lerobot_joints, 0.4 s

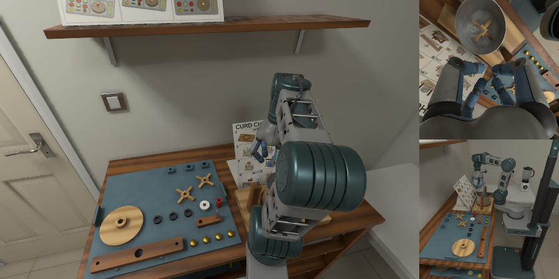R joints 23 -2 -18 111 4 87 -111, 436 -160 255, 0 0 -100, 9 100 0, 27, tips 0 -25 154, 21 0 153, 0 21 153, -22 0 153. Torso joints 584. Base. Head -13 38. Camera 24 143 708, 77 -18 -62, -23 -97 0
{"j1.pos": 23.3, "j2.pos": -2.1, "j3.pos": -17.6, "j4.pos": 110.8, "j5.pos": 4.4, "j6.pos": 86.9, "j7.pos": -110.7, "grip.pos": 17, "thumb_x.pos": 0.0, "thumb_y.pos": -25.1, "thumb_z.pos": 154.4, "index_x.pos": 21.4, "index_y.pos": 0.0, "index_z.pos": 153.0, "middle_x.pos": 0.0, "middle_y.pos": 21.1, "middle_z.pos": 153.2, "ring_x.pos": -21.7, "ring_y.pos": 0.0, "ring_z.pos": 153.0, "t1.pos": 583.5, "forward.pos": 0.0, "left.pos": 0.0, "turn_left.pos": 0.0, "pan.pos": -13.1, "tilt.pos": 38.0}

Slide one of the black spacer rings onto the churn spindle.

{"j1.pos": 7.5, "j2.pos": 2.4, "j3.pos": -22.4, "j4.pos": 120.7, "j5.pos": 0.1, "j6.pos": 81.4, "j7.pos": -83.9, "grip.pos": 28, "thumb_x.pos": 0.0, "thumb_y.pos": -32.1, "thumb_z.pos": 157.4, "index_x.pos": 32.4, "index_y.pos": 0.0, "index_z.pos": 157.0, "middle_x.pos": 0.0, "middle_y.pos": 32.1, "middle_z.pos": 157.2, "ring_x.pos": -31.7, "ring_y.pos": 0.0, "ring_z.pos": 157.0, "t1.pos": 584.0, "forward.pos": 0.0, "left.pos": 0.0, "turn_left.pos": 0.0, "pan.pos": -12.9, "tilt.pos": 38.0}
